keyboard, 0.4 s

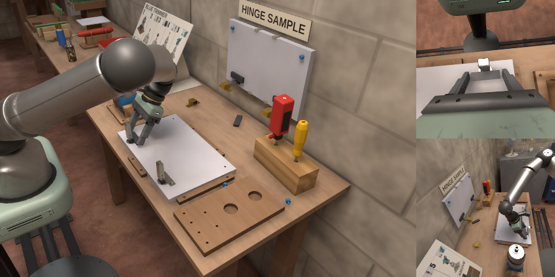R -223 587 834, -44 85 -27, -55 -1 84, 75. Camera 624, 1 58 81, 100 -1 0

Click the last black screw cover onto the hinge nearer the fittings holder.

> d10 r10 w4 e4 l1
